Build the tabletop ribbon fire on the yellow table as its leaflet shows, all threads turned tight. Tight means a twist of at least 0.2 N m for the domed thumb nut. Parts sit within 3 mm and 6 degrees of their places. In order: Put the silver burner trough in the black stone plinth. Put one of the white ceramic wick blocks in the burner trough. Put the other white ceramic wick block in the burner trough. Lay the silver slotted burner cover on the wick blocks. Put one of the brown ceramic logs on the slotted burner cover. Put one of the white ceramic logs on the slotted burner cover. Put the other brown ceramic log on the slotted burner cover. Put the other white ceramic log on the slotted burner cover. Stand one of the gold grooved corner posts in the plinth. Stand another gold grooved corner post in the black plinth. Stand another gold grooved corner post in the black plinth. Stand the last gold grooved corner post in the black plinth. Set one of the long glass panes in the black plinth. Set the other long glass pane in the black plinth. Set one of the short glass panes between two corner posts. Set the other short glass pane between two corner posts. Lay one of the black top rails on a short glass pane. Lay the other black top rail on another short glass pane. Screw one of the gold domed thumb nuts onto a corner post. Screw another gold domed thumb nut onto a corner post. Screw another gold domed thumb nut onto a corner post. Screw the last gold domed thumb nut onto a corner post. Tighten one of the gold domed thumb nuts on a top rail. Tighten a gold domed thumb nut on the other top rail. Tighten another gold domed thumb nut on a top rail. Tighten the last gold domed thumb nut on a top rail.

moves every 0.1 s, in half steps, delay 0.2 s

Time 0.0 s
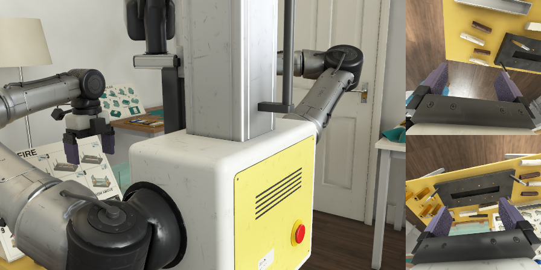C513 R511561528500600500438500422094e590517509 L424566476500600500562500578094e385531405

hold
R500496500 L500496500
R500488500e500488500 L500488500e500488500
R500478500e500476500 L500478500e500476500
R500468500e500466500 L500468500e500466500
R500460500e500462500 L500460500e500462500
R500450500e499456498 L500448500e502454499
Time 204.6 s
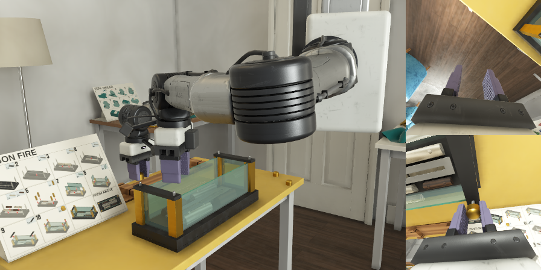C513 R445595518500600500437500422027e505544574 L479567438500600500529500596044e514516364

R501508502
R500510500
R500510500
R500510500
R500510500
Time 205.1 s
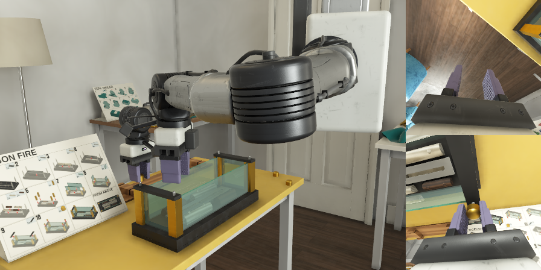C513 R446597518500600500437500422027e506545574 L479567438500600500529500596044e514516364

R500510500
R500500500
hold
hold
hold
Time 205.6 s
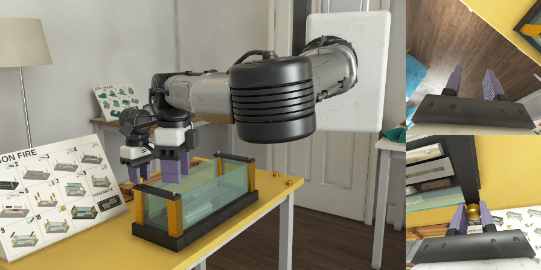C513 R446597518500600500437500422027e506545574 L479567438500600500529500596044e514516364

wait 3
R503500501
hold
R499500503
R497500503
R496500502
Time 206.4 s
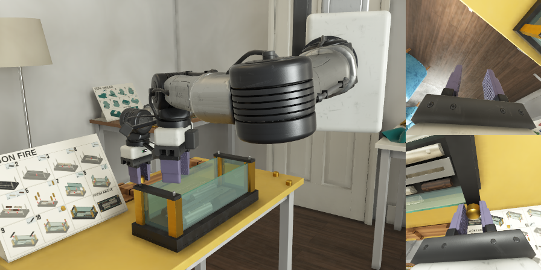C513 R446597518500600500438500422027e506545574 L479567438500600500529500596044e514516364

R496500500
R497500497
R498502496501500502500
hold
R500502496
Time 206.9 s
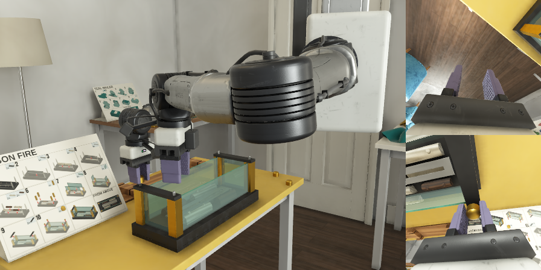C513 R446597518500600500438500422027e506545573 L479567438500600500529500596044e514516364

R504502498
hold
R500502500
R498502501
R498504501
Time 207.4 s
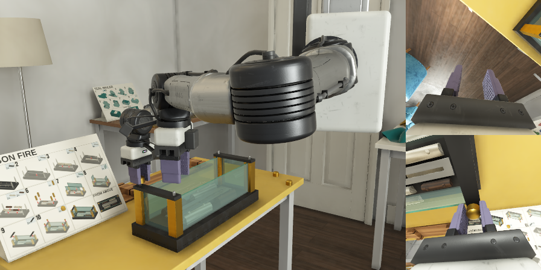C513 R446598518500600500438500422027e506545574 L479567438500600500529500596044e514516364

R500506500
R500504500
hold
hold
R498500501500500500514
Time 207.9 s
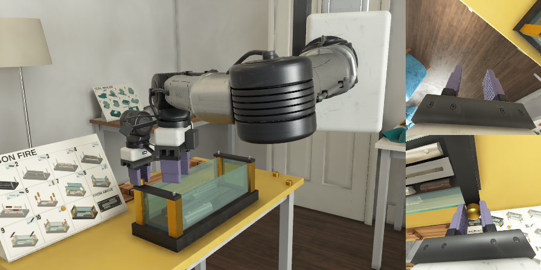C513 R446599518500600500438500422027e506546573 L479567438500600500529500596044e514516364

hold
hold
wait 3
R502500499
hold
R500500500
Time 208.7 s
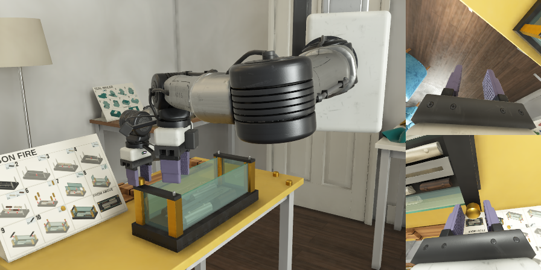C513 R446599518500600500438500422041e506546573 L479567438500600500529500596044e514516364

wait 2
R500498500 L500498500
R500488500e500486500 L500488500e500488500
R500474500e500472500 L500474500e500474500
R498460501e500460500 L500462500e500460500
R500452500e498454501 L500452500e500454500
R500446500e498452501 L500444500e500454500
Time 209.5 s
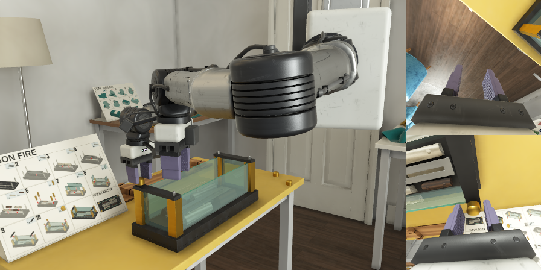C513 R446595518500600500438500422041e506540573 L479563438500600500529500596044e514511364

R500448500e498454501 L500448500e500456500
R500456500e500456500 L500456500e500458500
R500458500e500456500 L500458500e500456500
R500458500e499458498 L500458500e500456500
R500458500e499458498 L500460500e500458500
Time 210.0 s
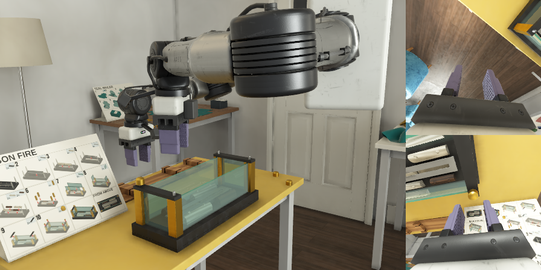C513 R446581518500600500438500422041e506528574 L479550438500600500529500596044e515499364

R500460500e500458500 L500460500e500458500
R500462500e500460500 L500462500e500458500
R500470500e501464497 L500468500e500462500
R500482500e501476497 L500482500e500474500
L500496500
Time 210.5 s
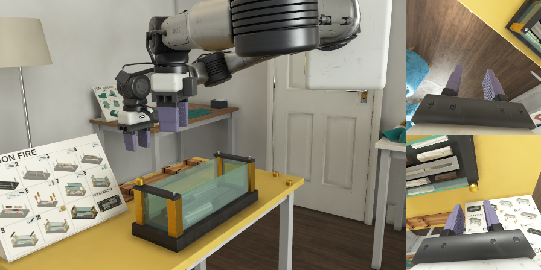C513 R446570518500600500438500422041e506517574 L479538438500600500529500596044e515487364

hold
hold
hold
R503500503500500500506
R517506521
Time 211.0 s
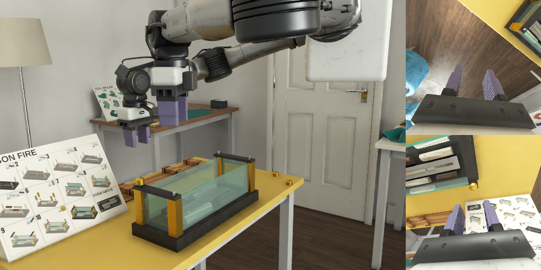C513 R446569518500600500438500422041e506516573 L479538438500600500529500596044e514486364

R533512542
R552518567
R567522582
R576526592e552518608
R577526595e560514605
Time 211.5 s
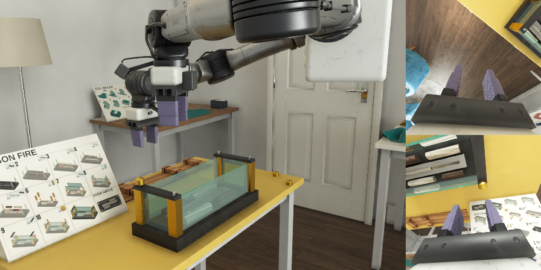C513 R456573531499600500438500422047e513521591 L479537438500600501529500596044e514486364

R577528595e566512600
R579528595e573510595
R579526595e577504589
R577526595e582498585
R577528595
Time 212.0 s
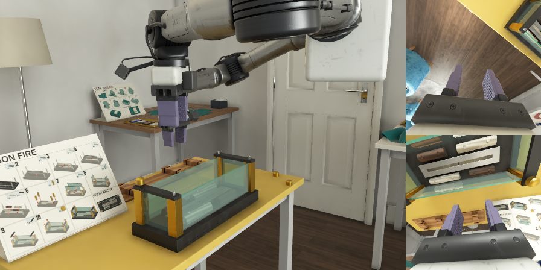C513 R476579554499600500438500422047e532523618 L479538438500600501529500596044e514486364

R577528595
R577526595
R576526594
R577526595
R577526595e593468550
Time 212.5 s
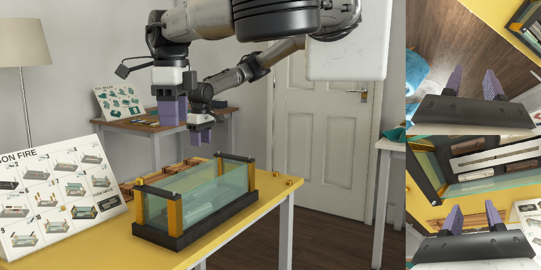C513 R497586580499600500438500422047e557521637 L479537438500600501529500596044e514486364

R576526594e590464542
R576526594e591464535
R578528593e588464528
R576532594e578464521
R574538593
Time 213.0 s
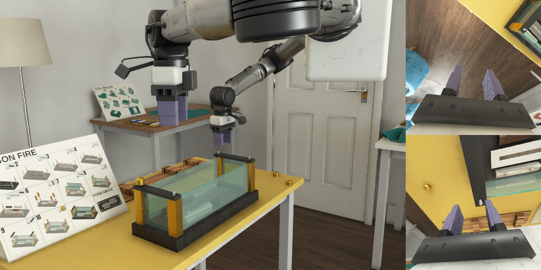C513 R518594605500600500438500422047e582512648 L479537438500600501529500596044e514486364

R573544591
R572552587
R567562582
R557576569
R545586555
